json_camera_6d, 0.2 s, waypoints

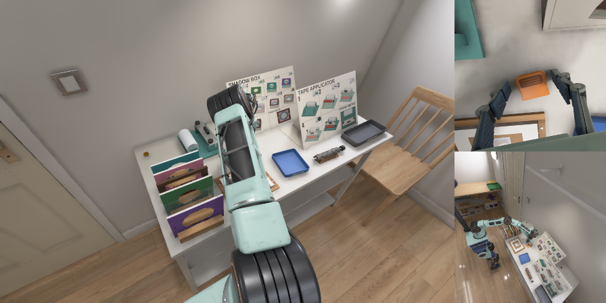R 80 -10 1045, 1 68 73, 77 -47 43, 82. Base. Head -29 46. Camera 766, 0 -70 -72
{"arm": {"position": [0.080, -0.010, 1.045], "rotation": [-0.636, -0.558, 0.533, 0.772, -0.469, 0.429], "gripper": 0.082}, "base": [0.000, 0.000, 0.000], "head": [-0.500, 0.799]}

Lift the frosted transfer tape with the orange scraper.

{"arm": {"position": [0.081, -0.010, 1.046], "rotation": [-0.636, -0.558, 0.533, 0.772, -0.470, 0.429], "gripper": 0.045}, "base": [0.000, 0.000, 0.000], "head": [-0.500, 0.799]}
